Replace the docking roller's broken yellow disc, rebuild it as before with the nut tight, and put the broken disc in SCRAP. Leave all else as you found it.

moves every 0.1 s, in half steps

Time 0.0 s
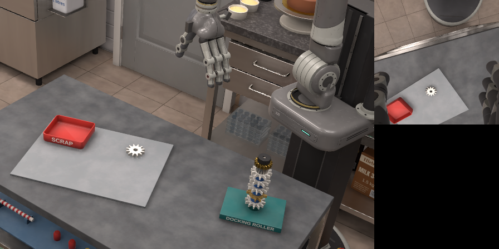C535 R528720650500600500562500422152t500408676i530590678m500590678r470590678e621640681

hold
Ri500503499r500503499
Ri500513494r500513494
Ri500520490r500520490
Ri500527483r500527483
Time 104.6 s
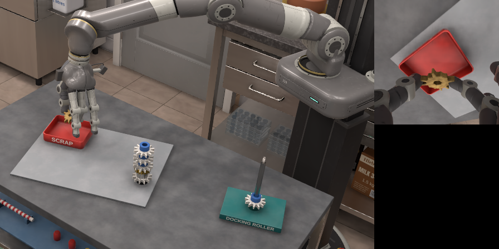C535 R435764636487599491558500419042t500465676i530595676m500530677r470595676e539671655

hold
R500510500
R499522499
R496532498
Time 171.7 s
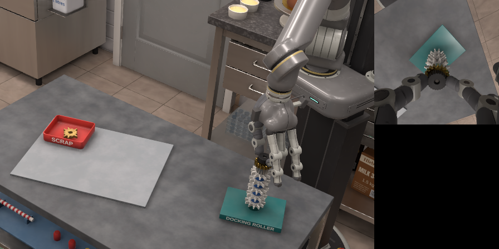C535 R571736566500600500538500407028t500474676i530599675m500525678r470600674e613618642

R501500499500602500500i500498501m500485496r500495502
R500500500500602500500
R500500500500602500500
R500500500500602500500
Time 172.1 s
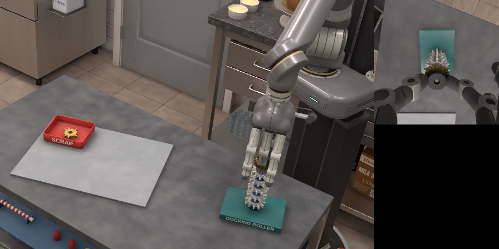C535 R571736566500600500461500408028t500474676i530597676m500525678r470596676e616618640

R500500500499602501500
R500500500499602501500
R500500500500602500500e523506487
R500500500500604500500
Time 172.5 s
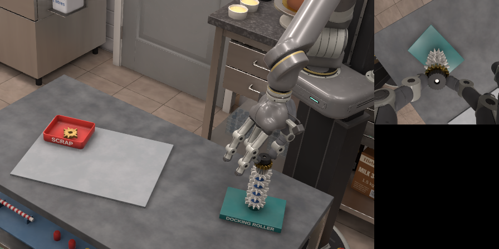C535 R572736566500600500407500463028t500474676i530597676m500525678r470595676e620619638

R500500500500604500500
R500500500500604500500
R500500500500606500500
R500500500500608500500
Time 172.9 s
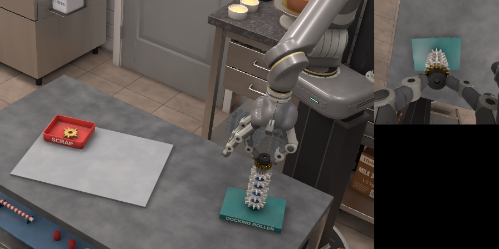C535 R572736566500600500409500541028t500474676i530597676m500525678r470595676e625620635

R500500503500608500500e531510480
R500500503500608500500
R501500501500608500500
R501500501500608500500
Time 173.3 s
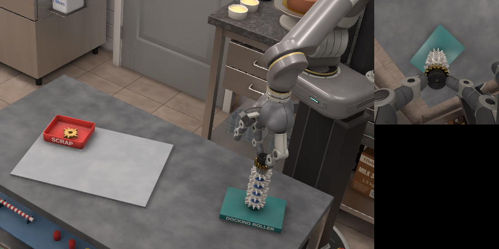C535 R571736566500600500469500595027t500474676i530597676m500525678r470595676e632623631

R501502501500608500500
R501500501500606500500
R501500501500606500500
R501502501500608500500
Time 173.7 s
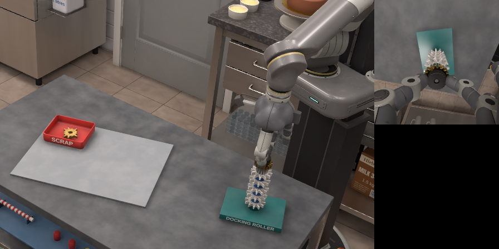C535 R571736566500600500549500587027t500474676i530597676m500524678r470595676e640627626

R501502501500608500500e552542462
R501500501500606500500
R500500500500590500500t500506498m500491497
R500500500500548500500t500501500m500498500
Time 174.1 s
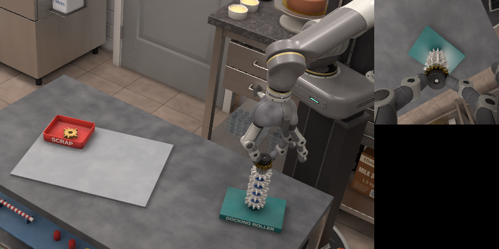C535 R571736566500600499596500527028t500473676i530597676m500524678r470595676e650636618

Rt500499500m500501500
Rt500498500m500502500
Rt500497500m500503500
Rt500495500i500505497m500505500r500505497
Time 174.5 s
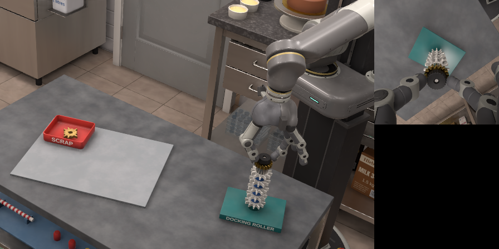C535 R571736566500600499598500522033t500471676i530597676m500527678r470595676e651637618

Ri500515491m500503500r500515492
Ri500516490r500517490
Rt500500499i500516489r500520487
Ri500514490r500515489
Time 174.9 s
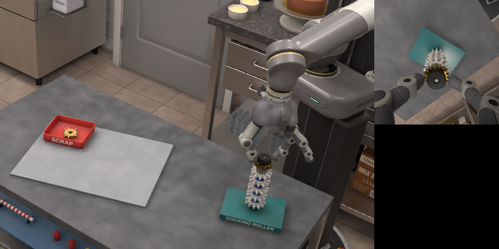C535 R571736566500600500598500522039t500467676i530613666m500530678r470613666e651637618

R501500501500484500500i500510492
R501502501500442500500i500506495r500505496
R499500501500406500500r500503498
R497498500500394500500
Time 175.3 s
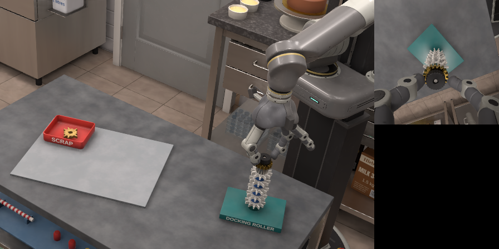C535 R572736566500600500581500559038t500468676i530624658m500530678r470624657e646632621

R500498500500392500500i500501499
R500500500500392500500
R500500500500392500500
R500498500500394500500
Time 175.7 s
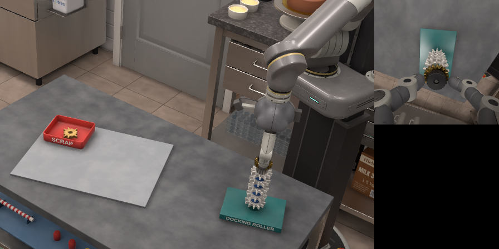C535 R571736566500600500511500599038t500468676i530624657m500530678r470624657e636625628

R500498500500394500500
R500500500500394500500
R500500500500392500500
R501500501500392500500
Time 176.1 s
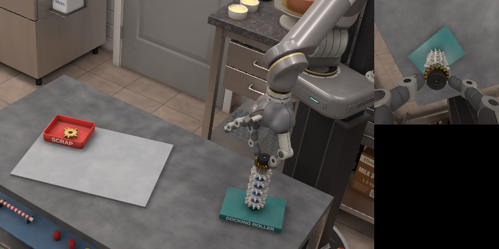C535 R571736566500600500434500575038t500468676i530624657m500530678r470624657e628621633

R501500501500394500500
R500498500500394500500
R499498501500394500500
R499500501499396499500
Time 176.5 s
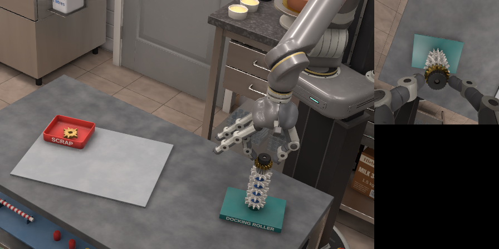C535 R571736566499600500400499503038t500468676i530624657m500530678r470624657e622619637

R500500500501398499500
R500500500500398500500e486498505
R500500500500398500500
R501500501500398500500
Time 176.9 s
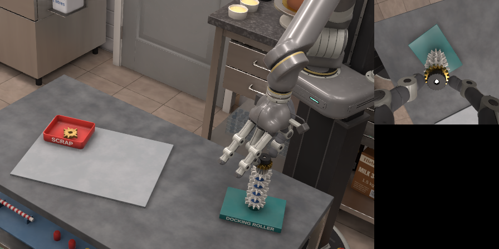C535 R572736566500600500428500431038t500468676i530624657m500530678r470624657e618618639

R499498501500398500500
R499500501500398500500
R500500500501398499500
R500500500501398499500
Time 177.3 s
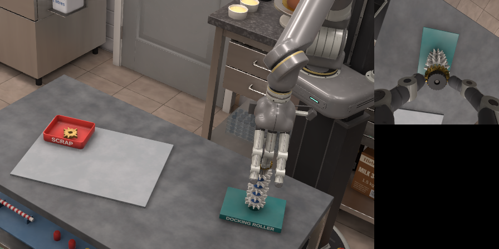C535 R572736566500600500499500400038t500468676i530624657m500530678r470624657e614618641

R500500500500400500500
R500500500500398500500
R500498500500398500500
R500500500500398500500e493500504
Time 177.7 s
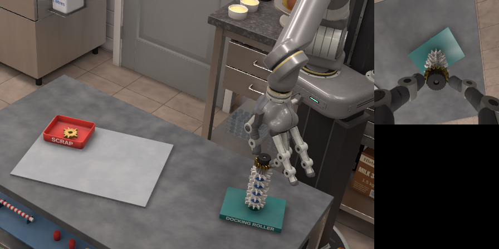C535 R572736566500600500570500428038t500468676i530624657m500530678r470624657e610618643

R500500500500398500500
R500500500500398500500
R497500500500398500500
R499500501500398500500
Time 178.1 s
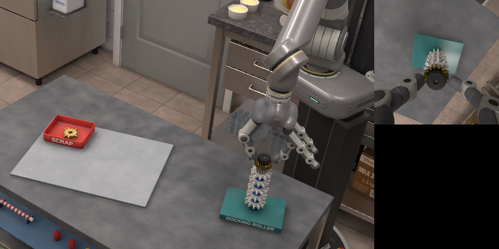C535 R571736566500600500600500499038t500468676i530624657m500530678r470624657e608618644

R500500500500398500500
R501498499500418500500
R500500500500460500500
R500500500500490500500
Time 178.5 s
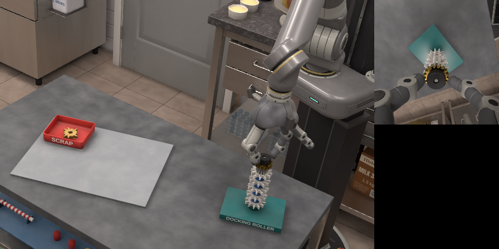C535 R572736566500600500584500554038t500468676i530624657m500530678r470624657e605618645

hold
hold
Rt500505500m500494500
hold
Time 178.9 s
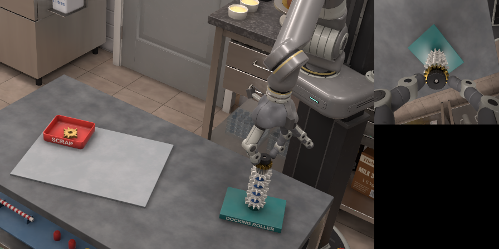C535 R571736566500600500584500554034t500470676i530624657m500527678r470624657e605618645

Rm500494500
Rt500505500m500494499
Rt500506498i500498502m500489496r500499501
Rt500513495i500493506m500478491r500496504
Rt500520492i500493506m500468485r500492507
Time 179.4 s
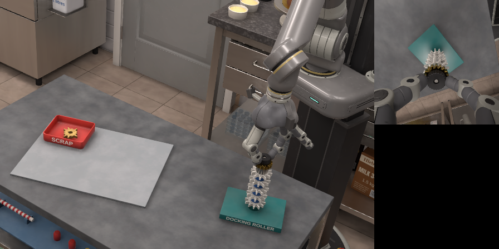C535 R571736566500600500584500554027t500473675i530621660m500524678r470622660e605618645

Ri500492506m500469486r500491507
R500498500500520500500t500520493i500492506m500469487r500492506
R500498500500562500500i500492506r500492506
R500498500500592500500i500492505r500492505
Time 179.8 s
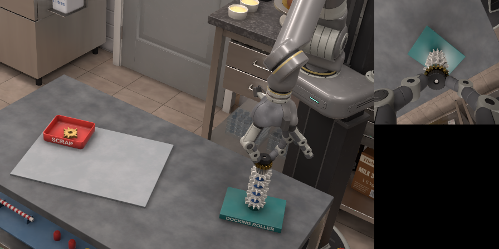C535 R571736566500600500597500525026t500474675i530611668m500523678r470612668e606618645

R500498500500602500500i500492505r500492505
R500500500500602500500i500492505r500495503e520500493
R501500501500602500500i500492505r500494503
R501498501500602500500
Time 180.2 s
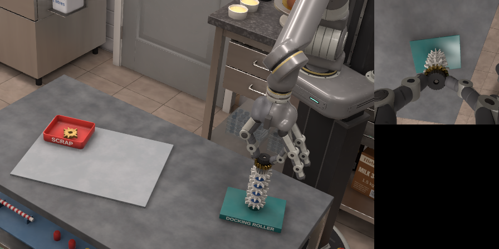C535 R571736566500600500586500449026t500474675i530601674m500523678r470603673e610618643

R500500500500604500500i500496502r500495502
R501500501500602500500r500495502
R501500501500602500500i500498501r500495502
R500500500500602500500
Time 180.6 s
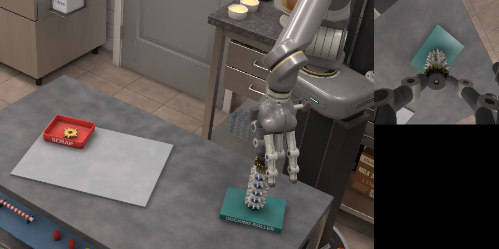C535 R571736566500600500525500403026t500474675i530598675m500523678r470597675e612618642

R501500501500602500500
R501500501500602500500e523502490
R501500501500602500500
R501500501501604501500
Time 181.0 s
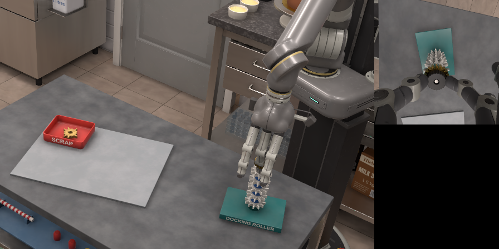C535 R571736566500600500449500414026t500474675i530598675m500523678r470596676e617618640

R501500501500604500500
R501500501500602500500
R501500501500602500500
R500500500500602500500
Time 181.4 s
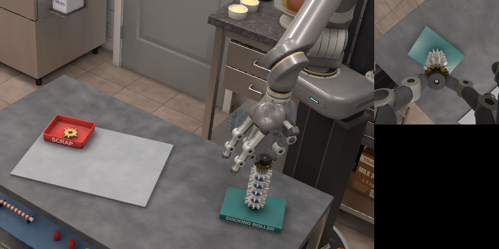C535 R571736566500600500403500476026t500474675i530598676m500523678r470596676e620619638

R501500501500604500500
R501500501500606500500e528506483
R500500500500608500500
R500500500500608500500
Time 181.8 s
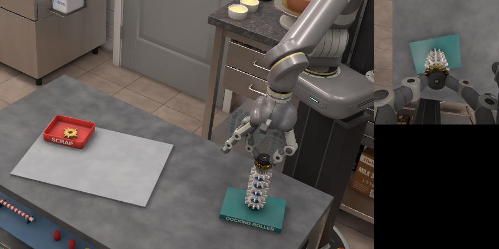C535 R571736566499600500416499555026t500474675i530598676m500523678r470596676e626620635

R501500501499608499500
R501500501499608499500
R500500500500608500500
R500500500500608500500e538520474
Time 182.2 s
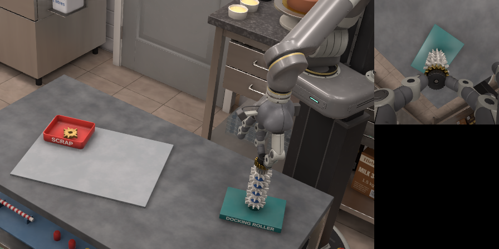C535 R571736566500600500484500599026t500474675i530598676m500523678r470596676e632623631

R500502500500606500500
R500502500500606500500
R500502500500608500500
R500502500500608500500
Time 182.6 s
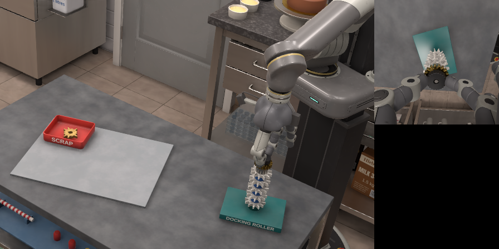C535 R571736566500600500561500579026t500474675i530598676m500523678r470596676e641628625

R500502500500600500500
R503502497499584501500e556552458
R506502492499566501500e566570448
R506502492499550501500e558574451
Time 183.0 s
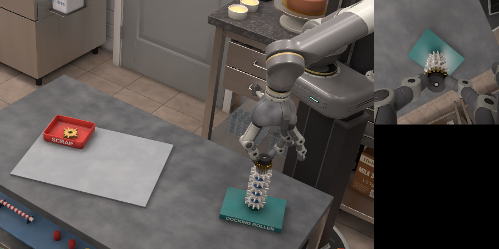C535 R571736567499600501595500531025t500475675i530598676m500523678r470596676e652639616

R505502490497532500500e536556465
R503502492499514499500e515528484
hold
hold
hold
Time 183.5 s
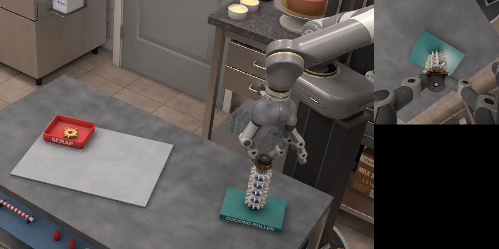C535 R571736567500600501598500521024t500475675i530598676m500523678r470596676e657647611

R500500497500500500500
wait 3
Rt500512496m500480493
R502500496t500502499m500496499
Rt500499500m500501500
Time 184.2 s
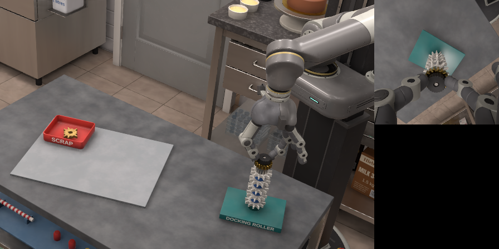C535 R571736568500600501598500521027t500474676i530598676m500524678r470596676e657646611

Rt500498500m500502500
Rt500497500m500503500
Rt500494500i500505497m500506500r500505498
Rt500493500i500515491m500507500r500515492
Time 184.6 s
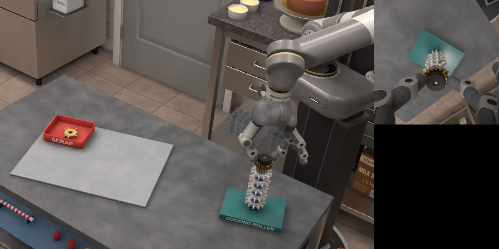C535 R571736567500600501598500521036t500469676i530600674m500529678r470599674e657646611

Rt500496500i500516490m500504500r500517490
Ri500516489r500516490
Ri500513490r500514490
R500496500t500493500i500510492m500506500r500511492
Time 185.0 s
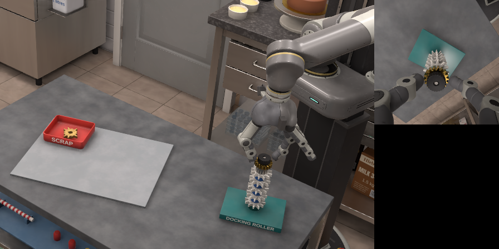C535 R571736567500600501598500521042t500466676i530620661m500532678r470619662e657646611

R502488496t500485500m500515500r500507494e504504499
R502472496t500482500i500503497m500518500e510508496
R504450502r500502498e517512498
R508438515r500503497e524514500
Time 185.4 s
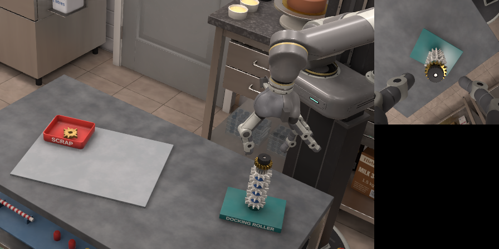C535 R572728567500600500598500521076t500450676i530624657m500549679r470622659e659648611

R516438536e533508510
R523444552e535488530
R527454559r500504496e535486533
R525464555e534498523
